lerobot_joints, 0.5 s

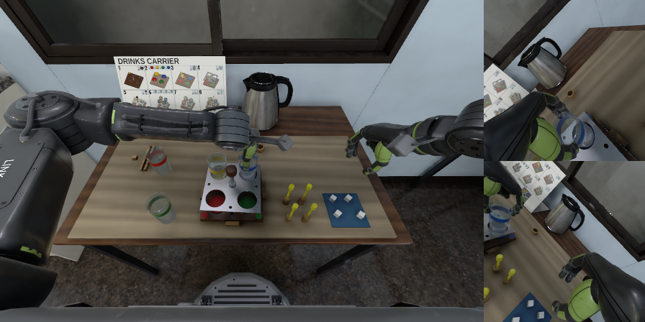R joints 114 86 -108 134 73 -63 38, 390 -293 215, 0 0 -100, 97 25 0, 40, tips 15 19 124, 24 74 125, 6 75 125, -10 40 66, -21 39 60. L joints 89 20 -95 111 51 -78 82, 455 -23 147, -2 1 -100, -97 25 2, 51, tips 15 -14 124, 24 -80 125, 6 -81 125, -10 -43 56, -22 -42 51. Torso joints 384. Base. Head 0 52. Camera 98 -2 586, 62 0 -78, 0 -100 0
{"right_j1.pos": 113.7, "right_j2.pos": 86.3, "right_j3.pos": -107.7, "right_j4.pos": 134.0, "right_j5.pos": 73.3, "right_j6.pos": -62.5, "right_j7.pos": 37.9, "right_grip.pos": 42, "right_thumb_x.pos": 14.9, "right_thumb_y.pos": 19.2, "right_thumb_z.pos": 124.0, "right_index_x.pos": 24.1, "right_index_y.pos": 73.8, "right_index_z.pos": 125.1, "right_middle_x.pos": 5.9, "right_middle_y.pos": 74.6, "right_middle_z.pos": 125.3, "right_ring_x.pos": -9.8, "right_ring_y.pos": 40.1, "right_ring_z.pos": 65.8, "right_little_x.pos": -21.1, "right_little_y.pos": 38.8, "right_little_z.pos": 59.6, "left_j1.pos": 88.6, "left_j2.pos": 20.3, "left_j3.pos": -95.5, "left_j4.pos": 110.9, "left_j5.pos": 51.2, "left_j6.pos": -77.7, "left_j7.pos": 81.6, "left_grip.pos": 53, "left_thumb_x.pos": 15.3, "left_thumb_y.pos": -14.2, "left_thumb_z.pos": 124.4, "left_index_x.pos": 23.7, "left_index_y.pos": -79.8, "left_index_z.pos": 125.2, "left_middle_x.pos": 6.5, "left_middle_y.pos": -81.2, "left_middle_z.pos": 125.0, "left_ring_x.pos": -9.9, "left_ring_y.pos": -43.0, "left_ring_z.pos": 55.8, "left_little_x.pos": -21.8, "left_little_y.pos": -41.7, "left_little_z.pos": 51.1, "t1.pos": 383.6, "forward.pos": 0.0, "left.pos": 0.0, "turn_left.pos": 0.0, "pan.pos": 0.0, "tilt.pos": 51.6}

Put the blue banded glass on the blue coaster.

{"right_j1.pos": 113.7, "right_j2.pos": 86.3, "right_j3.pos": -107.7, "right_j4.pos": 133.9, "right_j5.pos": 73.3, "right_j6.pos": -62.5, "right_j7.pos": 37.8, "right_grip.pos": 42, "right_thumb_x.pos": 14.8, "right_thumb_y.pos": 19.1, "right_thumb_z.pos": 123.8, "right_index_x.pos": 24.2, "right_index_y.pos": 73.8, "right_index_z.pos": 125.1, "right_middle_x.pos": 6.3, "right_middle_y.pos": 74.6, "right_middle_z.pos": 124.6, "right_ring_x.pos": -9.9, "right_ring_y.pos": 40.2, "right_ring_z.pos": 65.3, "right_little_x.pos": -21.3, "right_little_y.pos": 39.2, "right_little_z.pos": 59.2, "left_j1.pos": 86.3, "left_j2.pos": 20.2, "left_j3.pos": -96.9, "left_j4.pos": 110.3, "left_j5.pos": 48.3, "left_j6.pos": -76.5, "left_j7.pos": 82.3, "left_grip.pos": 38, "left_thumb_x.pos": 15.3, "left_thumb_y.pos": -22.2, "left_thumb_z.pos": 123.9, "left_index_x.pos": 23.7, "left_index_y.pos": -76.8, "left_index_z.pos": 125.2, "left_middle_x.pos": 6.0, "left_middle_y.pos": -77.1, "left_middle_z.pos": 125.0, "left_ring_x.pos": -10.0, "left_ring_y.pos": -42.4, "left_ring_z.pos": 56.0, "left_little_x.pos": -21.3, "left_little_y.pos": -41.3, "left_little_z.pos": 51.4, "t1.pos": 383.6, "forward.pos": 0.0, "left.pos": 0.0, "turn_left.pos": 0.0, "pan.pos": -0.1, "tilt.pos": 51.5}
